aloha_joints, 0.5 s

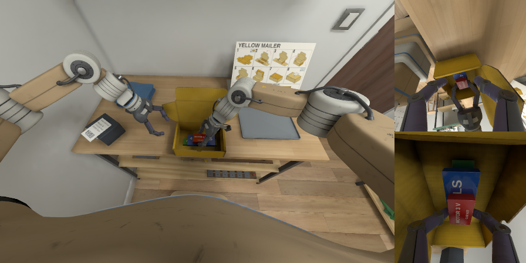R joints 75 3 -94 69 -60 -3 -30, 400 20 52, -1 38 -92, -100 -4 0, 41, tips 0 -28 146, 0 29 146. L joints 65 42 -62 101 -78 -3 -48, 401 178 136, 6 -47 -88, 98 -12 14, 53, tips 0 35 146, 0 -34 147. Torso joints 545. Base. Head 5 57. Camera 89 8 601, 53 4 -84, 8 -100 0
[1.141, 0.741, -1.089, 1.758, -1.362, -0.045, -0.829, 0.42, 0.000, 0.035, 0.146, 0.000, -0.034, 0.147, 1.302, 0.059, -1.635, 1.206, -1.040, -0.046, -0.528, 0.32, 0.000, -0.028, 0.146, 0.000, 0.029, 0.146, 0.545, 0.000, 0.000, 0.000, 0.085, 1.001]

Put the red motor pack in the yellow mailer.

[1.476, 0.709, -1.461, 1.418, -1.315, 0.521, -0.145, 0.42, 0.000, 0.035, 0.146, 0.000, -0.034, 0.146, 1.166, 0.268, -1.608, 1.300, -0.841, -0.007, -0.667, 0.68, 0.000, -0.053, 0.145, 0.000, 0.053, 0.146, 0.546, 0.000, 0.000, 0.000, 0.084, 1.001]
